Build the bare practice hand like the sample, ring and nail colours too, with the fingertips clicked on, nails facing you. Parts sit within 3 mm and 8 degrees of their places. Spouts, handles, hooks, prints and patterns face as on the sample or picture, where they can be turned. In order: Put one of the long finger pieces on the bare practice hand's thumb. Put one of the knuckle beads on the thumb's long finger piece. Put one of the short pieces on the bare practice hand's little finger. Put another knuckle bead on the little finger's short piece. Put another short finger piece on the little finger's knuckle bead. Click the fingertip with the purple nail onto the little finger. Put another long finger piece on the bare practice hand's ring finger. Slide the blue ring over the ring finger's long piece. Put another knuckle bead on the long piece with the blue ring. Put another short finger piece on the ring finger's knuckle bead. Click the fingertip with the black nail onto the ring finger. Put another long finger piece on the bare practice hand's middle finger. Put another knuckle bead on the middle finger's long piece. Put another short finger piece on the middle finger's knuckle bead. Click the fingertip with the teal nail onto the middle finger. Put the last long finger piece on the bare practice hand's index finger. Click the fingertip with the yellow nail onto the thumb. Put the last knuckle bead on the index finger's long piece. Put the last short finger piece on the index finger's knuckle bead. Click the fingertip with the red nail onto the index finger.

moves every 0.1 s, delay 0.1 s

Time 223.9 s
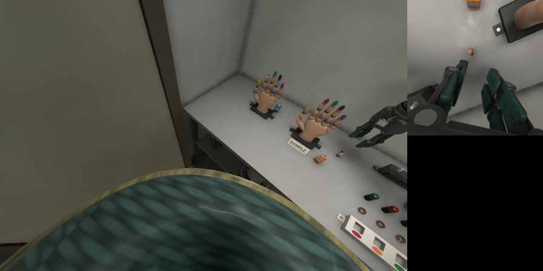C556 R660627331500600501499499600036e664505229

R504518488500505499500e503505497
R501513495
hold
R500500500
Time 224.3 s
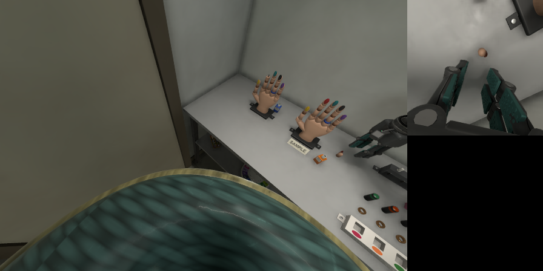C556 R662634325500600501509499600036e665507227

hold
hold
hold
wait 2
R499499501
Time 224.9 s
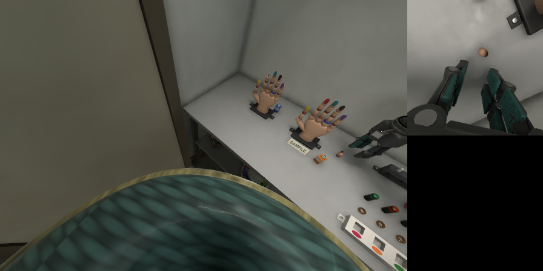C556 R663635325500600500509500600036e665507227

hold
hold
R500500500
R499501500
R494507502500499500500
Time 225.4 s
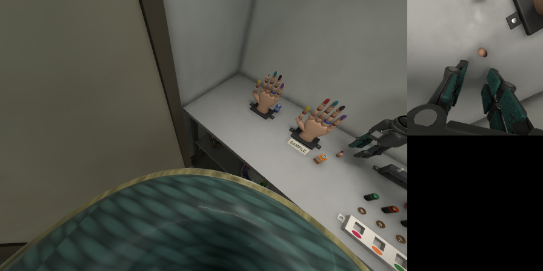C556 R663634325500600500509500600036e665507227

R489514504
R487520504500499500500e501505516
R487522503500498500500e502507516
R490520502e502507514
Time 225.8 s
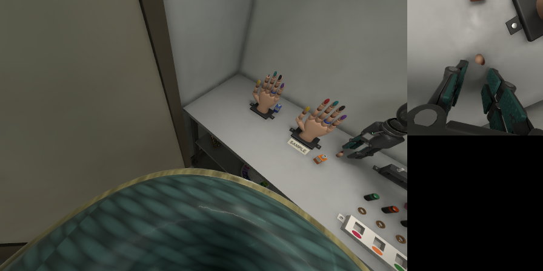C556 R659640326500600500508500600036e665508232

R495516501
R498508500
hold
R499499500
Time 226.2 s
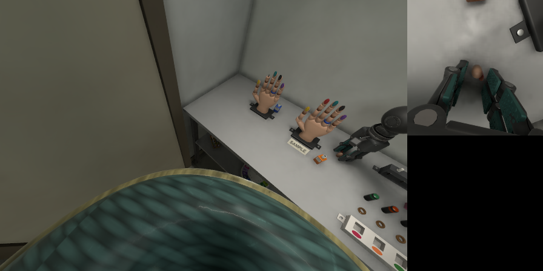C556 R656647327500600500507500600036e666510237

hold
R499500501500500500465
R500500500
hold
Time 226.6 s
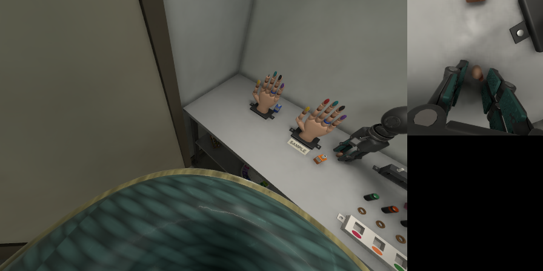C556 R656647327500600500507500600034e666511237

hold
R499498500
R499491500
R500483501
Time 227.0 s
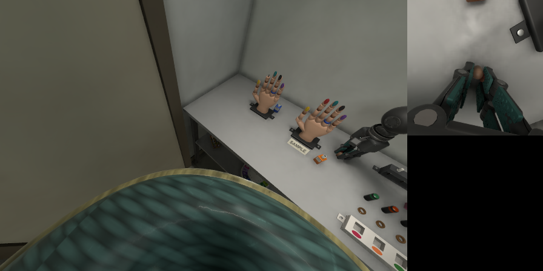C556 R656647327500600500507500600017e666510237

R500474504500497500500e498494489
R499468508500493500500e498494488
R498467513499488500500e498494494
R497470518499483500500
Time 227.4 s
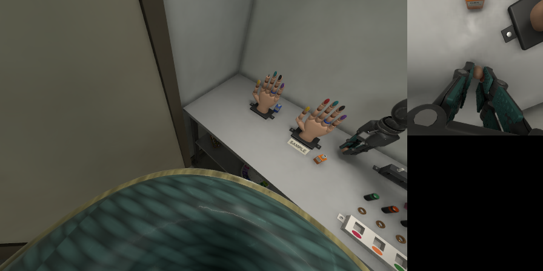C556 R656637329500600501502499600017e665507232

R495474523500481500500
R493476525500482500500
R491478526500482500500e496498514
R489480527501482500500e497500515
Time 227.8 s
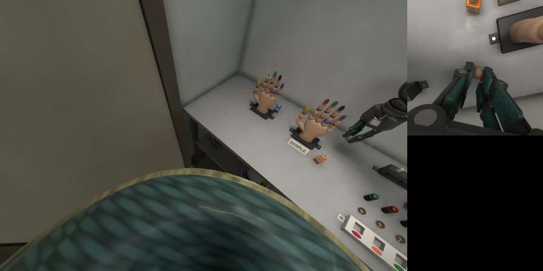C556 R654625338500600500475500597017e663506235

R487481527501481499500e496499516
R485481526500481499500e495498518
R484481526500482500500
R483482526501482500500
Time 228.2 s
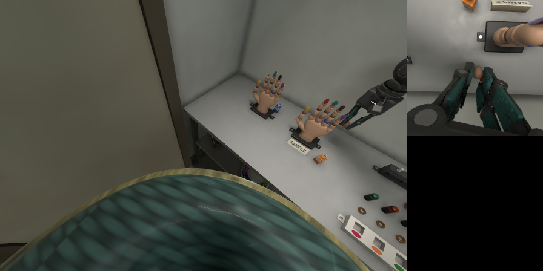C556 R649616349501600500449500586017e661505242

R482482525501482500500
R480483523500482500500
R479483523500482500500e494499518
R479482523500481500500e494500517
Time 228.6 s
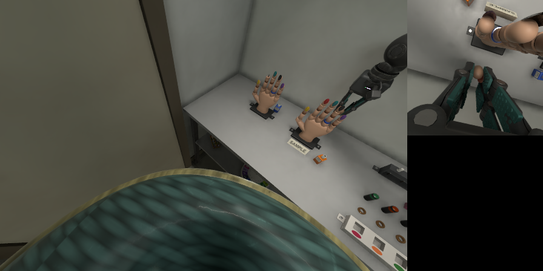C556 R641609360501600501428500569016e657503251

R479483522500481500500e493499517
R478483522500482499500e491498518
R476483522501482499500
R476484521500482500500
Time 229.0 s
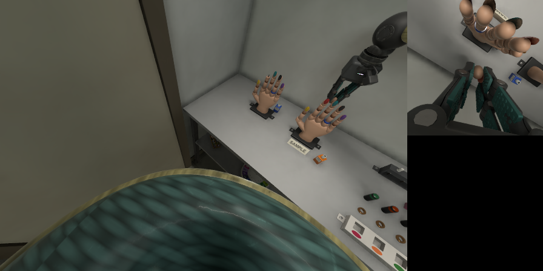C556 R632601370501600501411501546016e654503259

R476484520500482500500
R475485520500482500500e491500518
R475485520500482500500e492501518
R474486520500481500500e490500519
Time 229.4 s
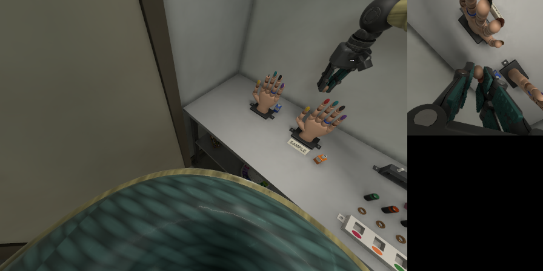C556 R621594379502600501402501520016e649501267

R474487520500481499500e489500519
R473487519501482499500
R473488519500482500500
R472490519500482500500
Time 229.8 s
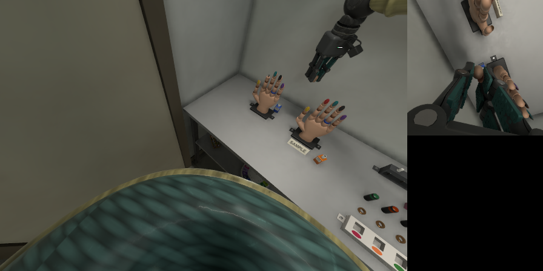C556 R610588387502600502400502492016e644501275

R471491519500482500500e487503520
R470492518500481500500e488504520
R470494517500481500500e486503521
R469496517500482499500e486503520
